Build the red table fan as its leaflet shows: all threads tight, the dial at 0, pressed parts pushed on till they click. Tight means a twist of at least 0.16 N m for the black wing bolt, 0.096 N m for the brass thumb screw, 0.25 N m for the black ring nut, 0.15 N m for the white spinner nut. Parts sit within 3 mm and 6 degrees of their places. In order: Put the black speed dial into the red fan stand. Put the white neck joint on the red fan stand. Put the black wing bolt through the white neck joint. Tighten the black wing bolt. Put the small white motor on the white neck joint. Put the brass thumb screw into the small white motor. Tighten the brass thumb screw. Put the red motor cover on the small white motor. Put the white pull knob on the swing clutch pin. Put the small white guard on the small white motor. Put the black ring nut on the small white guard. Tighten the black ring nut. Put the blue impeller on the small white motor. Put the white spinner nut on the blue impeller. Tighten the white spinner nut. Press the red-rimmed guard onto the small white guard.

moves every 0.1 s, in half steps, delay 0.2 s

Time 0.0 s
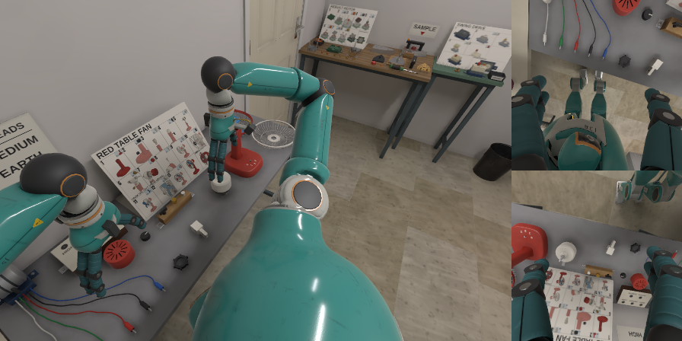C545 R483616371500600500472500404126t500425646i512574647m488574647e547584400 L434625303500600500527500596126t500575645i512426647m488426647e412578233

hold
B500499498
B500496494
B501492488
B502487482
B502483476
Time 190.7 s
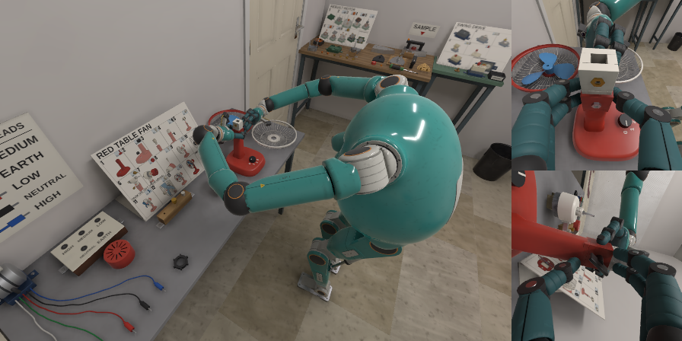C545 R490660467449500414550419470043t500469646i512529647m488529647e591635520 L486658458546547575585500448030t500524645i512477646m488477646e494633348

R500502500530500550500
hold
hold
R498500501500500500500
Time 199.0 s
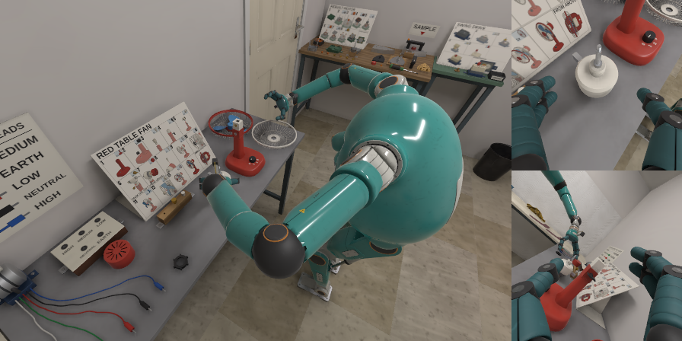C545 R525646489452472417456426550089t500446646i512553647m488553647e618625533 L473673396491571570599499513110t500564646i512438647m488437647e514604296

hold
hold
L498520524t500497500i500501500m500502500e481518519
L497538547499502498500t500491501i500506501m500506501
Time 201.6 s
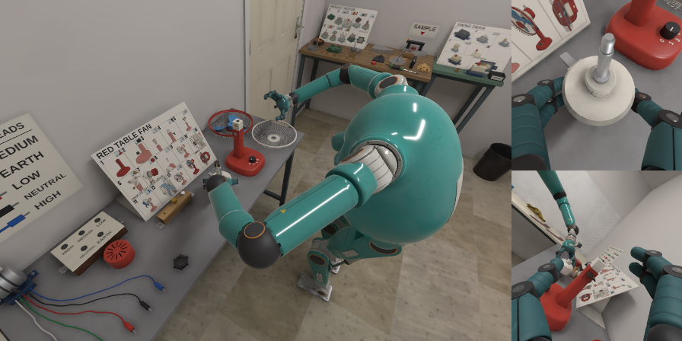C545 R525646489452472417456426550089t500446646i512553647m488553647e618625533 L472685410493571570599499511075t500548646i512456646m488456646e506617306

L497454502t500468494i500526496
L500444500
L500438500t500469495i500525496m500526496
L498444501
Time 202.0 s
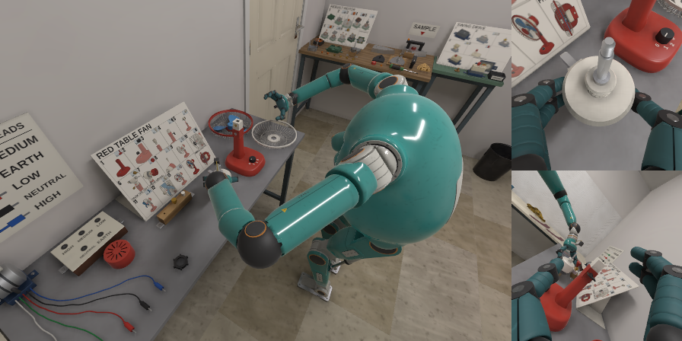C545 R525646489452472417456426550089t500446646i512553647m488553647e618625533 L472679409493571570599499511074t500548646i512457647m488457646e507613305

L500466500t500470495m500525496
hold
hold
Li500524496
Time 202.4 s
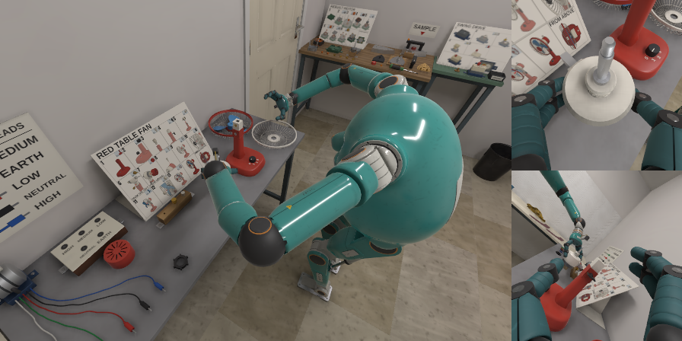C545 R525646489452472417456426550089t500446646i512553647m488553647e618625533 L472670409493571570599499511074t500548646i512457647m488457646e508609304

L498490504502496499500
L487456522505482486500
L474420542507468475500
L471408551507460470500
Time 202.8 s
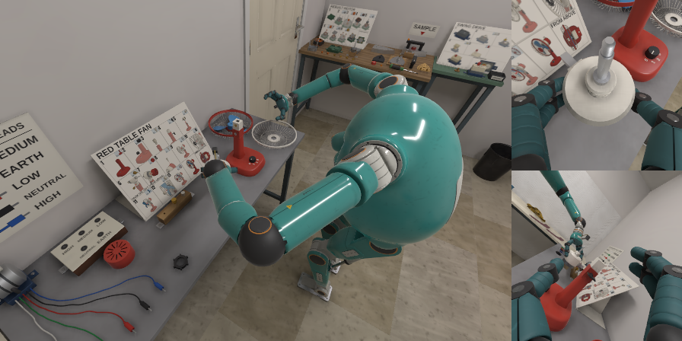C545 R525646489452472417456426550089t500446646i512553647m488553647e618625533 L470667411492571570598494517074t500548646i512457647m488457646e507609305

L477418549506458468500
L480424544505456466500
L486428542506454464500
L490434540506454464500e480478540
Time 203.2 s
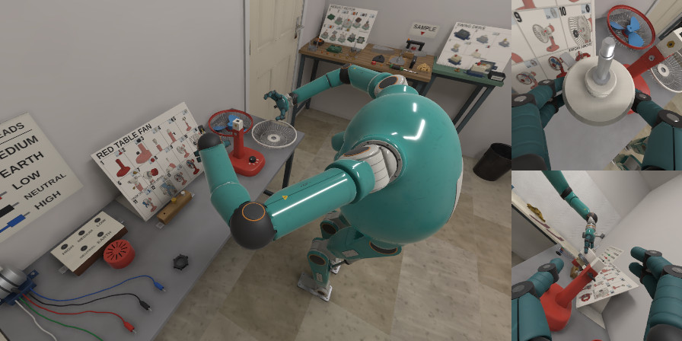C545 R525646489452472417456426550089t500446646i512553647m488553647e618625533 L465649422487570570584471545074t500548646i512457647m488457646e502606313

L491438539505454466500e481476541
L493440538505452466500e480482544
L497446537505450466500e482482546
L499448536505448466500e485478543
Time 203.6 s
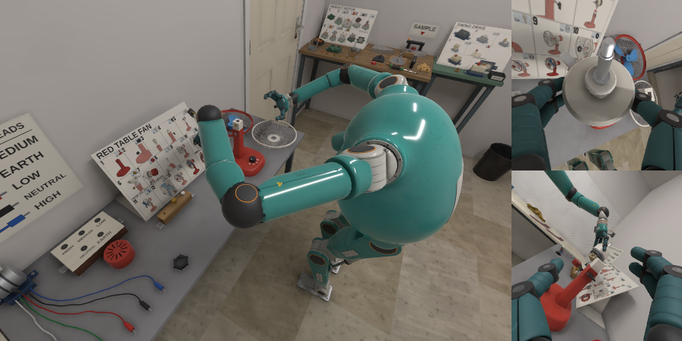C545 R525646489452472417456426550089t500446646i512553647m488553647e618625533 L463635431482573566552450569074t500548646i512457647m488456646e497602322

L500448534506448468500e485474551
L502454533505448469500
L505456534504446472500
L506458532505444474500
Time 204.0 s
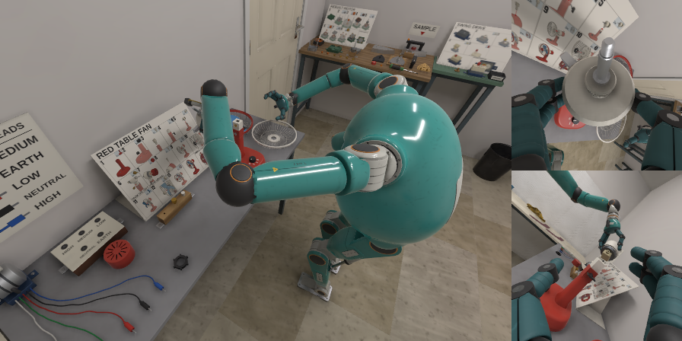C545 R525646489452472417456426550089t500446646i512553647m488553647e618625533 L462624440475577559503440580074t500548646i512457647m488456646e494597333

L510462530505442476500
L511464529506440478500
L514466529506440481500
L516472528507438485500
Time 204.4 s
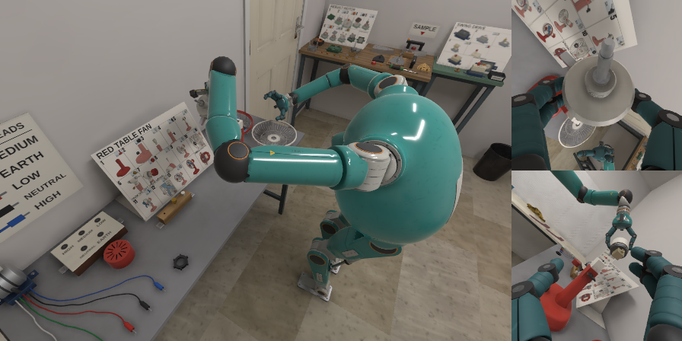C545 R525646489452472417456426550089t500446646i512553647m488553647e618625533 L464618445466580550463440571074t500548646i512457646m488456646e492592345

L517474527510438490500
L520476527512438493500
L522480526512436496500e511470566
L525484524513436501500
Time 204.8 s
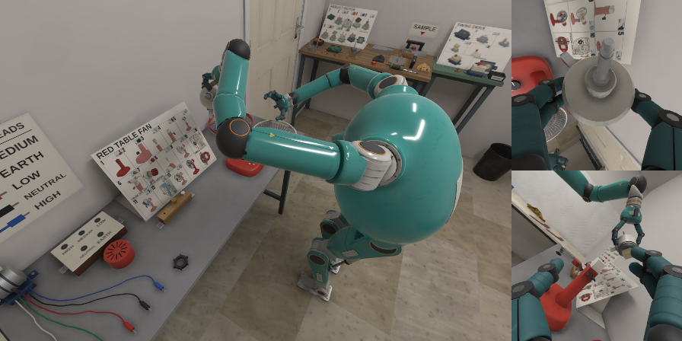C545 R525646489452472417456426550089t500446646i512553647m488553647e618625533 L467613451453581536430441542074t500548646i512457646m488456646e493587359

L529486523516438505500
L531492522518440511500
L533496521521440515500
L537502520524444519500e527474560
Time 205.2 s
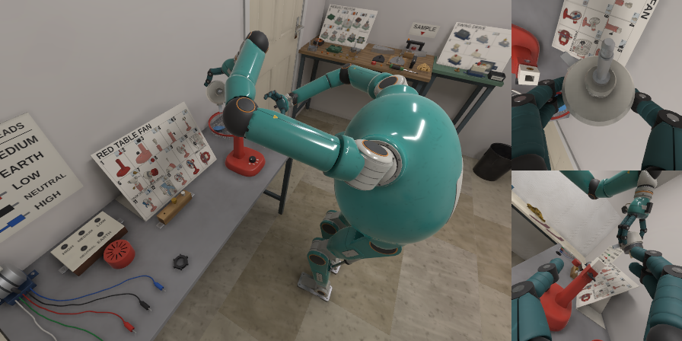C545 R525646489452472417456426550089t500446646i512553647m488553647e618625533 L473610456435575516424436493074t500548646i512457646m488456646e496582373

L540506518525448524500e535458558
L542510514525454527500e540458558
R502500499 L543518511523462528500e538468552
L539518506521472525500e535474544
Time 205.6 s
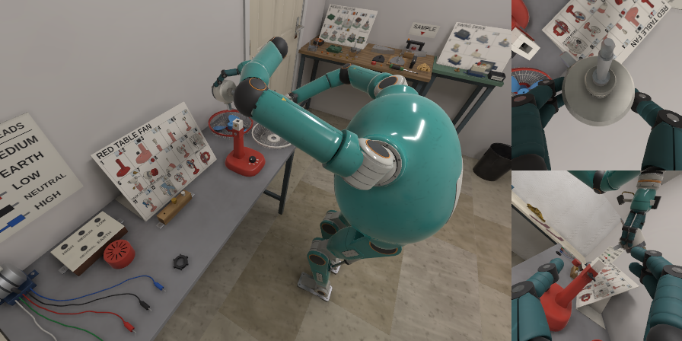C545 R525646489452472417456426550089t500446646i512553647m488553647e618625533 L481613460420560501446429455074t500548646i512456646m488456646e504576387

L534520502517480520500e528486539
L524512499512486513500e522488526
L514508499505492506500e515490517
L507500500502496503500e510490507
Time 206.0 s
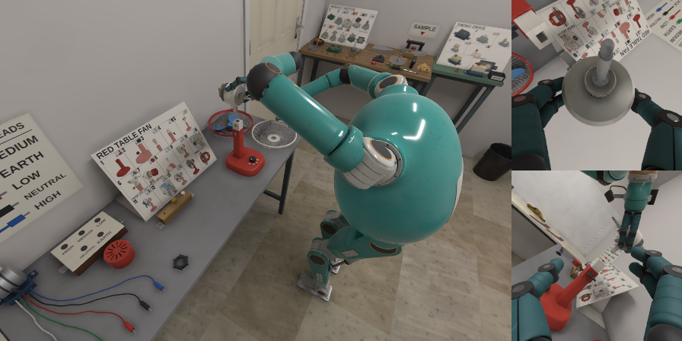C545 R525647489452472417456426550089t500446646i512553647m488553647e618625533 L487617460413549496462428441074t500548646i512456646m488456646e510572395

hold
hold
hold
L502514499
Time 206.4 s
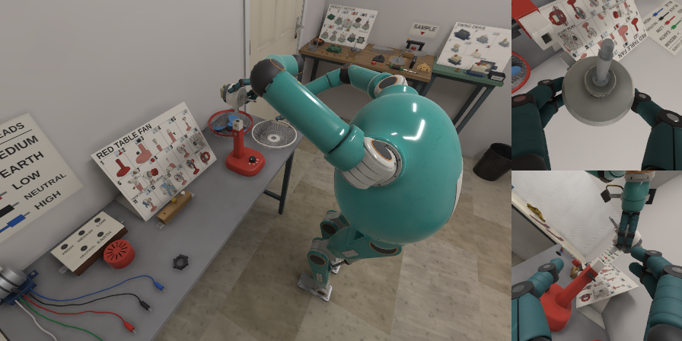C545 R525647489452472417456426550089t500446646i512553647m488553647e618625533 L487617460412548495465429440074t500548646i512456646m488456646e511571396

L502530499
L502538499502502499500
L502532499502502499500
L502518499
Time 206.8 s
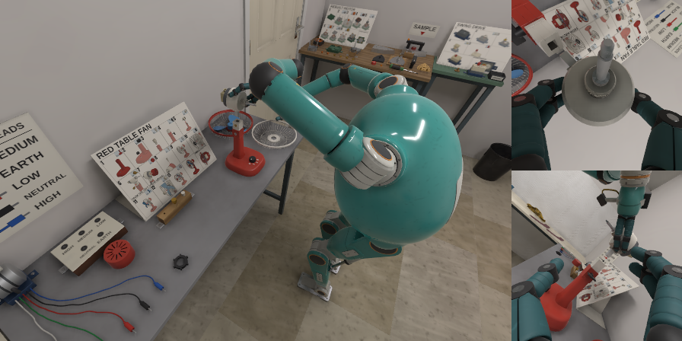C545 R525647489452472417456426550089t500446646i512553647m488553647e618625533 L487623460413549495464429440074t500548646i512456646m488456646e510574397

hold
hold
hold
L502498499
L503498498
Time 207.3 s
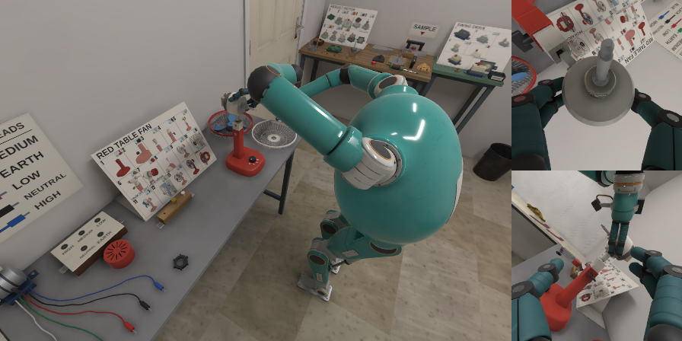C545 R525647489452472417456426550089t500446646i512553647m488553647e618625533 L488625460413549496463429440074t500548646i512456646m488456646e510576397

L503500498501502502500
L504500499
L502504499
L502506499
L503506500
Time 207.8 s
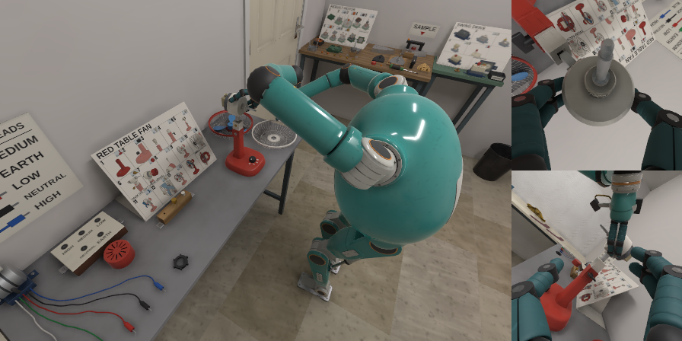C545 R525647489452472417456426550089t500446646i512553647m488553647e618625533 L488626459413549497463429440074t500548646i512456646m488456646e509576397

L503506500
hold
hold
hold
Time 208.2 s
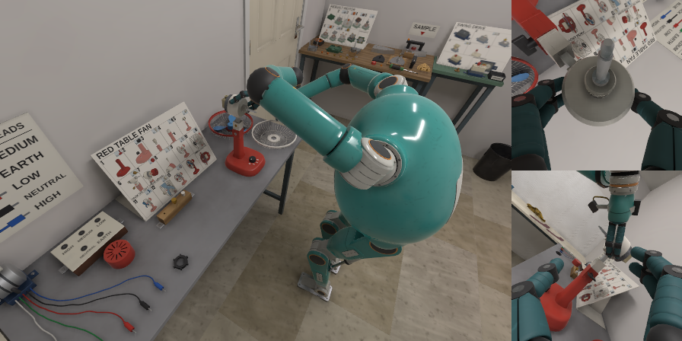C545 R525647489452472417456426550089t500446646i512553647m488553647e618625533 L488628459413548496463429440074t500548646i512456646m488456646e509577397

hold
L500506500
L500516500
L503520500
L503518500
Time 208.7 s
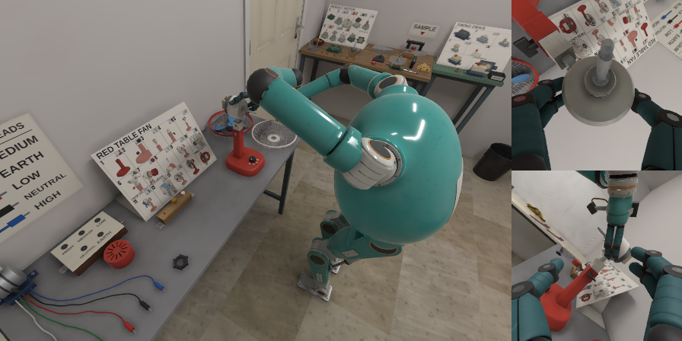C545 R525647489452472417456426550089t500446646i512553647m488553647e618625533 L488630459413549496463429440074t500548646i512456646m488456646e509578398

L503514500
L502508499
L500502500
hold
